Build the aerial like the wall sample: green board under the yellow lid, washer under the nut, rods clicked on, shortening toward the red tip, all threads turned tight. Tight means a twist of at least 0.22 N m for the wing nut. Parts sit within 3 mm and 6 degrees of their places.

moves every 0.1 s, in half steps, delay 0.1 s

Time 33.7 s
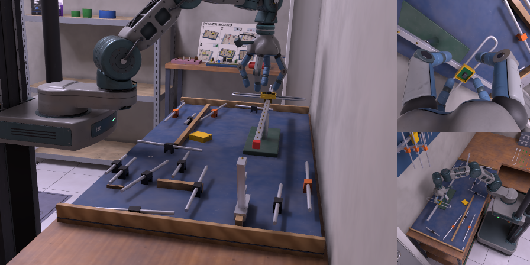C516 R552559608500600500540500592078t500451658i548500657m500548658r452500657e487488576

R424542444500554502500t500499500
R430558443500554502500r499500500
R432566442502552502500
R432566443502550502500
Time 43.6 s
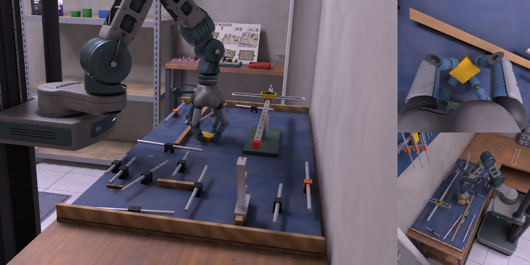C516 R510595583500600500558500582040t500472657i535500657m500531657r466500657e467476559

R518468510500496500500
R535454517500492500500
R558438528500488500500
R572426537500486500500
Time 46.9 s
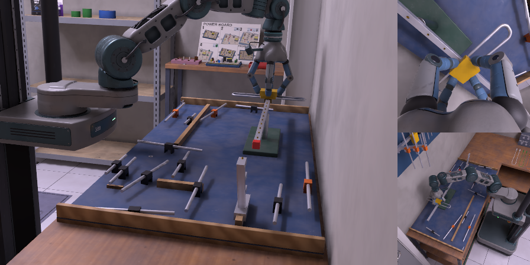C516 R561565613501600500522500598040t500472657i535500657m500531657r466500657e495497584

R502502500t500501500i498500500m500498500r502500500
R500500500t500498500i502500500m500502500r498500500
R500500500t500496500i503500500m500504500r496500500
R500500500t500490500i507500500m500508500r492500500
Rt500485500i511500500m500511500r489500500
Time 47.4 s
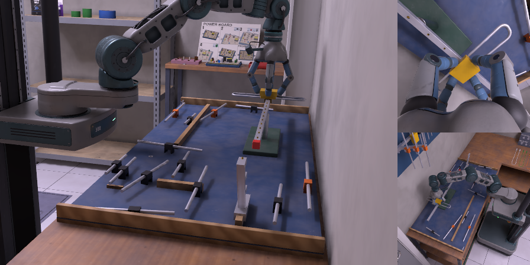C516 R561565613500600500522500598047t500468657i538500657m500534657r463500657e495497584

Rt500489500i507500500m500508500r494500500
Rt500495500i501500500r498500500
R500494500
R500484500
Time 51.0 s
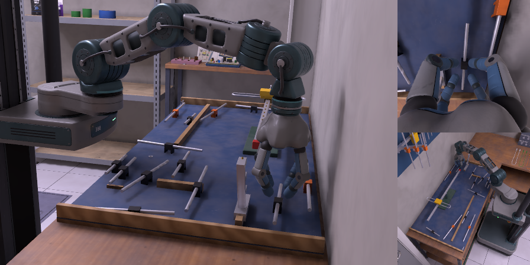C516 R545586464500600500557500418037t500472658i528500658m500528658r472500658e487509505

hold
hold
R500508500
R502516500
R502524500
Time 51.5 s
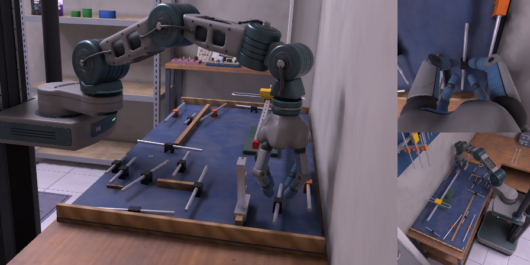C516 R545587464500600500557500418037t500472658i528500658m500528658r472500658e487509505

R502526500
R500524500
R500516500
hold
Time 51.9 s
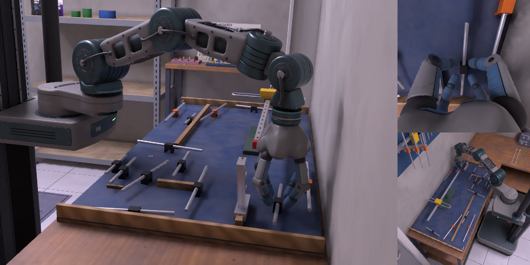C516 R545592464500600500557500418037t500472658i528500658m500528658r472500658e488511505

hold
R500500500
Rt500506500i495500500m500495500r505500500
hold
Rt500506500i495500500m500495500r505500500
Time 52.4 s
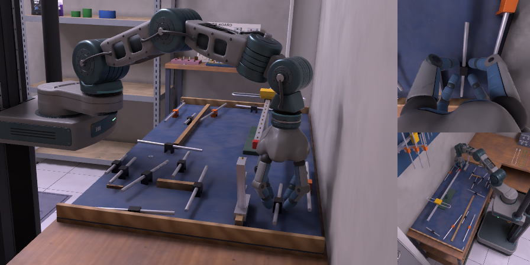C516 R545593464500600500557500418032t500475658i525500658m500525658r474500658e488511505

Rt500506500i495500500m500495500r505500500
Rt500501500i499500500m500494500r501500500
Rt500503498i496500498m500496498r504500498
Rt500506497i491500496m500492496r509500496
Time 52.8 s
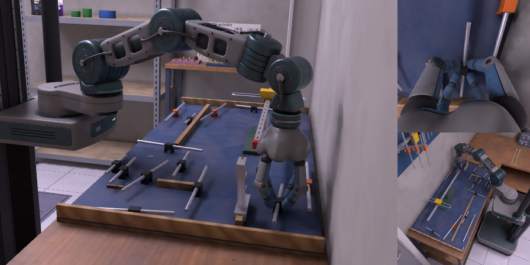C516 R545593464500600500557500418025t500478659i523500658m500522659r476500658e488511505

Rt500509496i487500494m500488494r514500494
Rt500509496i487500494m500488494
Rr513500494
hold
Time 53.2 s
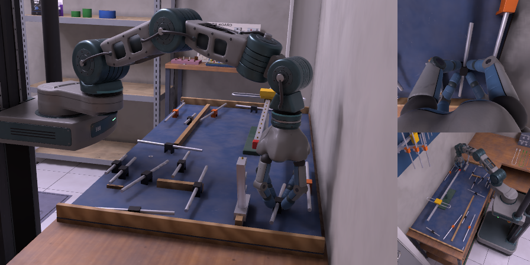C516 R545593464500600500557500418021t500480657i522500657m500520657r478500658e488511505

Rt500507497
hold
R500494502
R499486504500498500500
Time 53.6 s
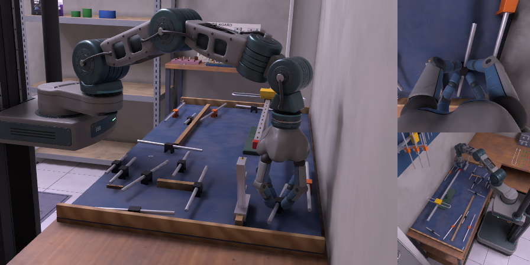C516 R545593464500600500557500418020t500481657i522500657m500520657r478500658e488511505

R503472515500492500500
R510458533500484500500
R515444556500472500500
R519430577500462500500
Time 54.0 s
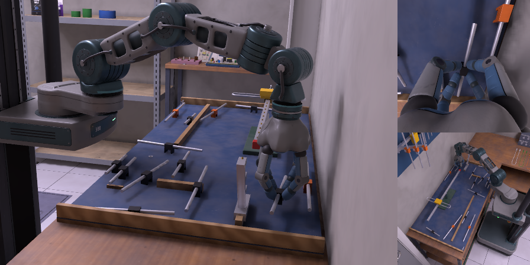C516 R546586469500600500564500423020t500481657i522500657m500520657r478500658e487504509

R521424590500456500500
R519426598500452500500
R516432603500450502500e489456553
R513440609500450502500e488462551
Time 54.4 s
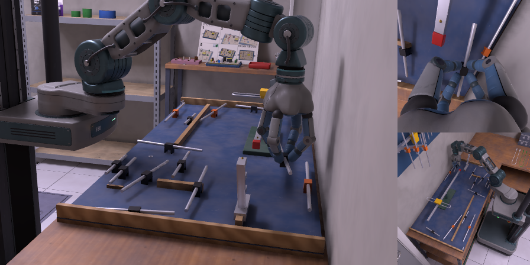C516 R550572485501600500583499444020t500481657i522500657m500520657r478500658e486495518

R508450612502448502500e487466555
R503460617502446500500e487466556
R500472620500446500500e485468556
R496482620500446502500
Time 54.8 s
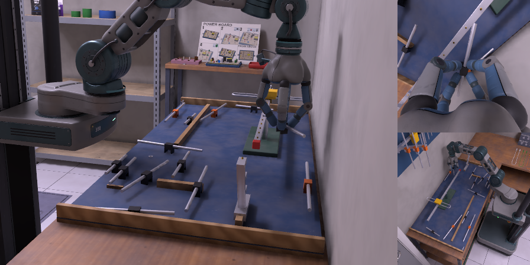C516 R552561509501600500598499480020t500481657i522500657m500520657r478500658e483487530

R496492620502446502500
R496500622502444500500
R496504622500442500500
R496506620500442500500
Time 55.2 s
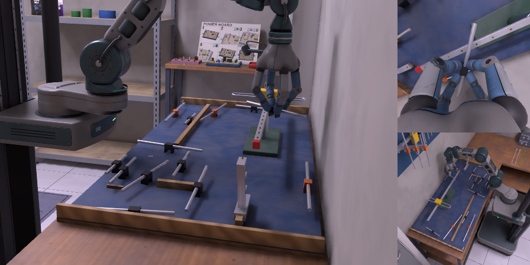C516 R552559538501600500596499526020t500481657i522500657m500520657r478500658e480482544

R500512614500446502500
R498514600502452502500
R498514579502462500500
R500514551500474500500
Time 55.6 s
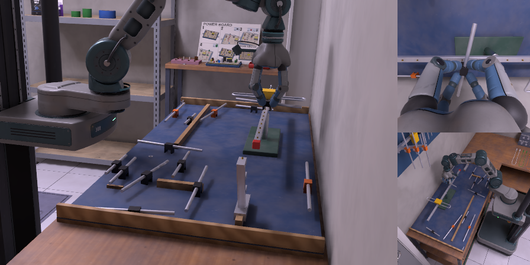C516 R551561559500600500582500558020t500481657i522500657m500520657r478500658e481482552

R501510527500486500500
Rt500505498i487501494r513501494
hold
hold
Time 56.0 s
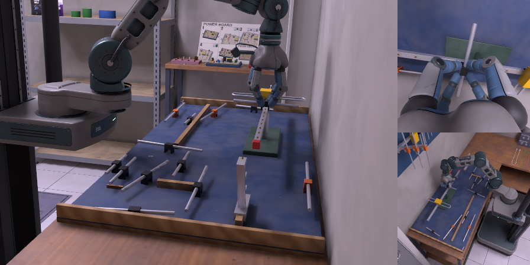C516 R551563566500600500574500568020t500481657i522500657m500520657r478500657e482482555

hold
hold
R498504500500496500500
R498510500500494500500
R498512500
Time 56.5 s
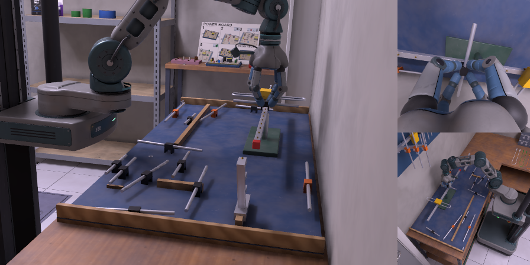C516 R551564566500600500573500569020t500481657i522500657m500520657r478500658e482482555

R500512500
R500512500
R500512500
R500510500
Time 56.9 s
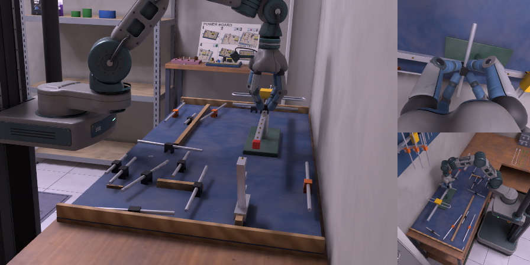C516 R551567566500600500572500569020t500481657i522500657m500520657r478500658e482483555

R500510500
R500510500
R500512500
R500516500i487501494m500490495r514501493
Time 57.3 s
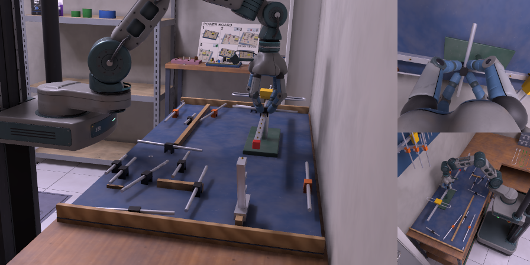C516 R551568566500600500572500569020t500481657i522500657m500520657r478500657e482483555

R500520498
R500522498i488501494m500492496
hold
Rt500506497i488500495m500491496r512500495
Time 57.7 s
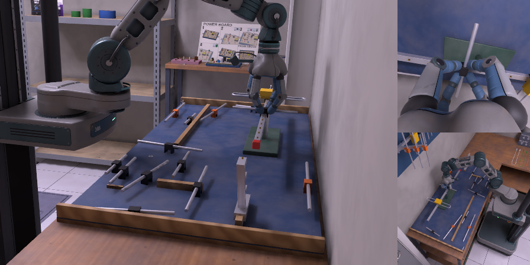C516 R551569566501600500572499569019t500481657i522500657m500519656r478500657e483483555

hold
hold
R500510500t500503499i494500498m500495498r506500498
R500502500t500500501i500500499m500501500r501500500
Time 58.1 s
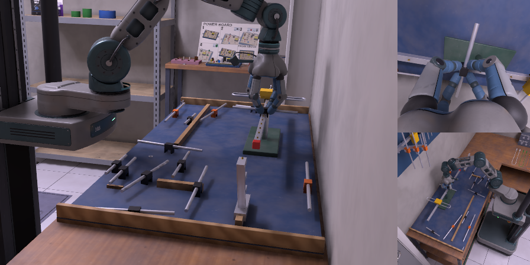C516 R551569566501600500572500569019t500481656i522500657m500519656r478500657e483483555

R498502500t500498500i502500500m500502500r498500500
R498502500500500500500t500496500i504500500m500504500r496500500
Rt500489499i510500500m500510500r490500499
Rt500488501i511500501m500511501r489500500
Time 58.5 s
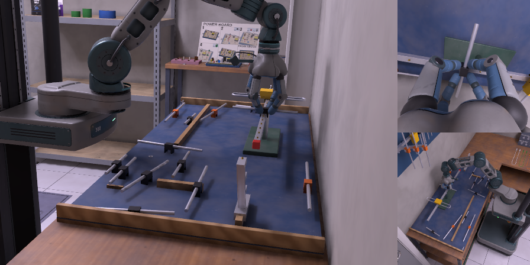C516 R551569566500600500572500570030t500476657i527500657m500524656r473500657e482483555

Rt500492500i507500500m500508501r494500500
R500498500t500497501i501500501r499500501
R500488500i499500500
R500476498500498498500r501500500
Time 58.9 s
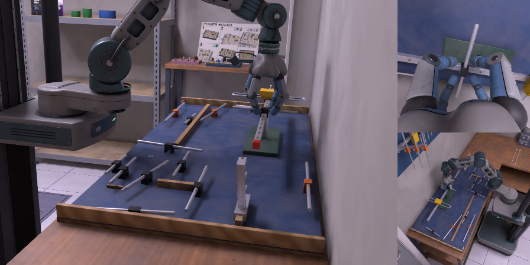C516 R551568566500600500572500569045t500468657i533500657m500532657r468500658e482483555

R502468490498492491500
R505466476495484485500t500506500i494500500m500495501r506500500
R509470455492468480500t500512500i488500500m500489500r512500500
R517476434490454478500t500511500i489500500m500489500
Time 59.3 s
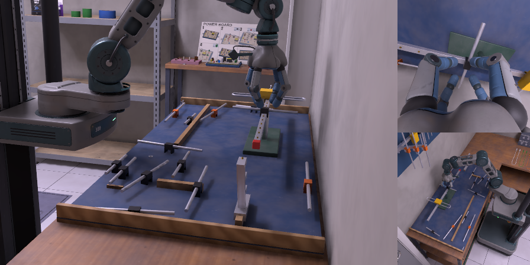C516 R552561561510599497562496578035t500474658i527500657m500528658r473500658e476479552

R523484417486444477500t500504498i495500498m500495498r505500498
R524492411482438476500t500502500i497500500m500497500r503500500
R526502411476436477500t500503499i497500499m500497499r504500499
R526512411472438476500t500506498i492500497m500492497r508500497
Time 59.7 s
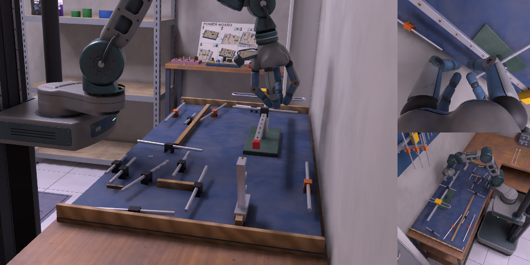C516 R558560543529596494522500598022t500480657i521500657m500521657r480500657e470477544

R524524409470442476500t500500501i499500501m500499501r500500501
R521532404472446478500t500501500i499500500m500499500r501500500
R516540401473450484500t500497501i504500502m500504502r496500502
R512546398473454491500i502500501m500502501
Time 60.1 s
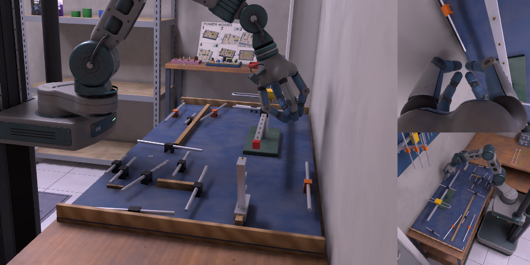C516 R563566523546588490482520596018t500482657i518500656m500518656r482500657e468478534

R508556400476460495500r498500501
R505564405480466500500e520536443
R503570425485474501500
R500570449492482500500
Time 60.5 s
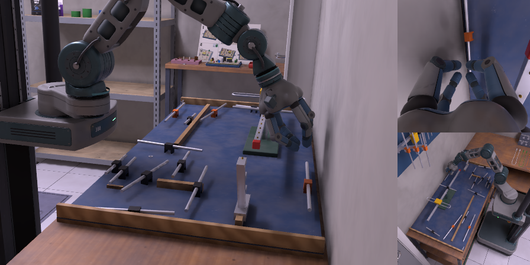C516 R564577505549587489461533586022t500480657i520500657m500520657r480500658e471483525

R499556473496490501500
R500538490
R500520498
hold
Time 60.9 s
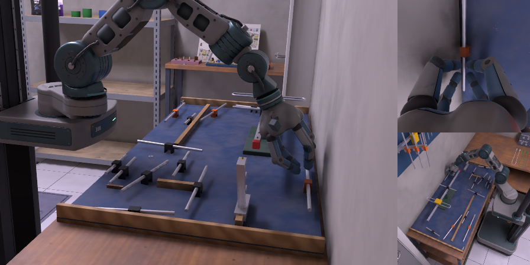C516 R564587499549587490455535582022t500480657i520500657m500520657r480500658e475489520

hold
hold
R502508498498500500500
R507518497
R513526496
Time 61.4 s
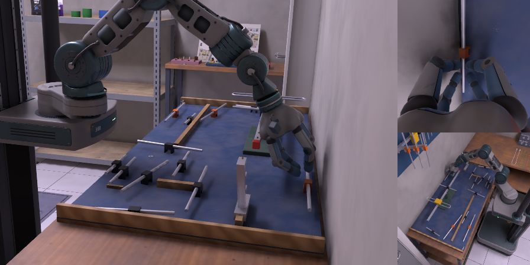C516 R565589499549587489455536582022t500480657i520500657m500520657r480500658e476490520

R517528495
R515522497
R509516498
hold
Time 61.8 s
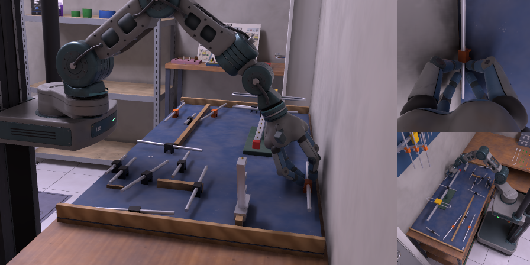C516 R568594499549587489455536582021t500480657i520500657m500520657r480500658e480494519

Rt500500501
R500500500
Rt500505500i495500500m500495500r505500500
Rt500506500
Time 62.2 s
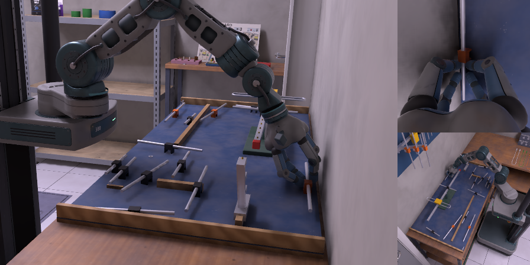C516 R568594498549586489455536582019t500481658i519500657m500519657r481500658e480494519

Rt500506500i495500500m500495500r505500500
Rt500502499i498500499m500498499r502500499
Rt500504497i494500496m500493496r507500496
hold
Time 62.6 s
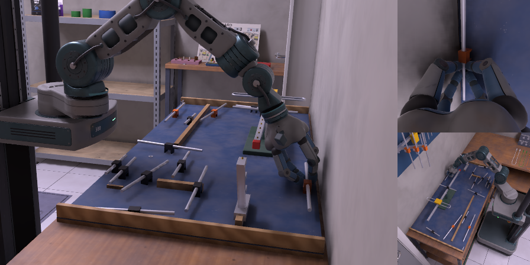C516 R568594498549586489455536582015t500484658i517500658m500517658r483500658e480494519

Ri494500497m500494497r506500497
Rr505500498
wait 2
R500486500t500506497i491500496m500491496r509500495
R500474500t500507497i489500495m500489495r511500495
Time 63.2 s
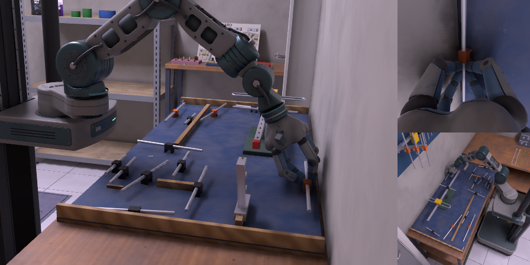C516 R568594498549587489455536582013t500484657i516500657m500516657r484500657e480494519

R495460503
R490448508t500507497r510500495
R478430518
R466416528
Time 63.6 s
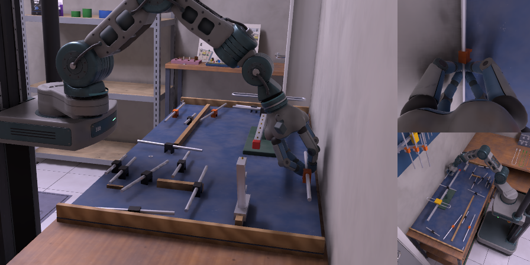C516 R567585500549586489455536582011t500485657i515500657m500515657r485500657e474487521

R451410539
R439412549
R425426558
R416446563
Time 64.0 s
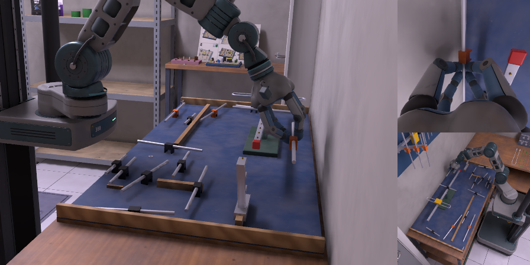C516 R557568507550586489455536582011t500485657i515500657m500515657r485500657e462478526

R409474567
R407502569
R411532570
R420556565
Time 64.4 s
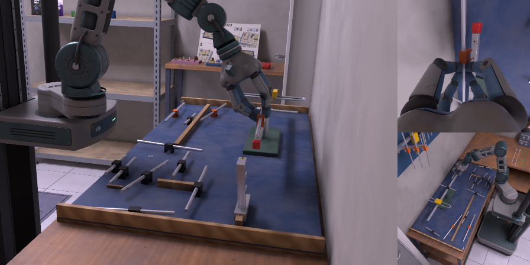C516 R536562523550586489456536582011t500485657i515500657m500515657r485500657e440470532

R433578558
R447592553e524508511
R461592541e541518510
R472582529e544524515
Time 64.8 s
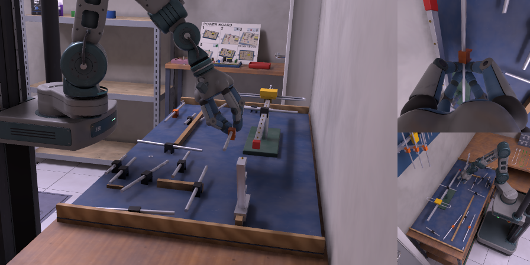C516 R523579535549586489455536582011t500485657i515500657m500515657r485500657e444471535

R484560519e534520515
R492538511e517518507
R497518504e504508501
hold
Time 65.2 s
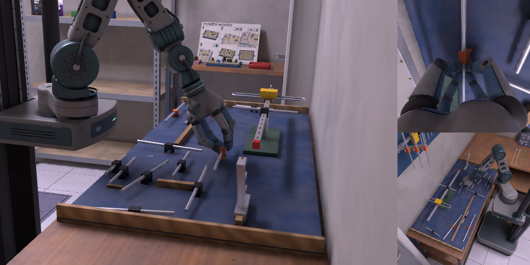C516 R520591538549586489455536582011t500485657i515500657m500515657r485500657e449475537

hold
hold
hold
R500506500
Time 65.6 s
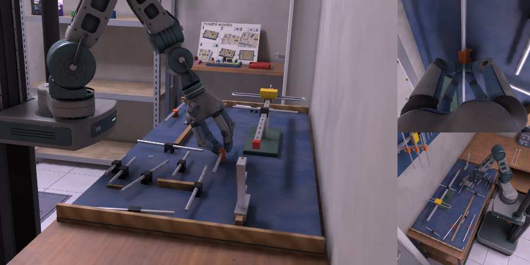C516 R520591538549586489455536582011t500485657i515500657m500515657r485500657e449475537

R500512500
R500514500
R498512500
R500510500
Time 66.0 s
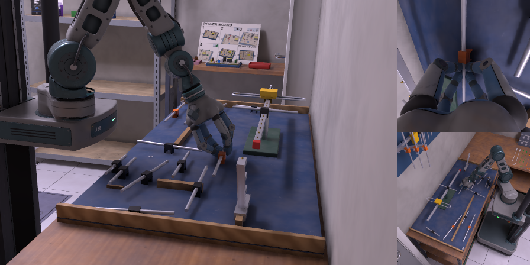C516 R520593538549587489455536582011t500485657i515500657m500515657r485500657e451476538

R500508500
hold
hold
hold
Rt500503498i495500497m501495497r505500497
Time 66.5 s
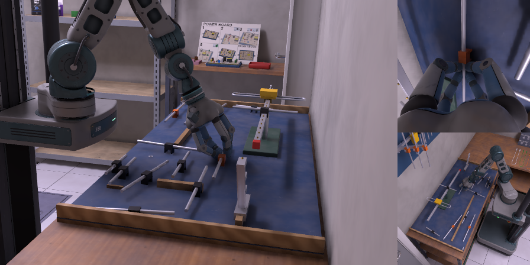C516 R520594538549586489455536582011t500485657i515500657m500515657r485500657e452477538

Rt500499500i499500500m500501500r500500501
Rt500498500i502500500m500502500r498500500
Rt500497500i503500500m500503500r497500500
Rt500498500
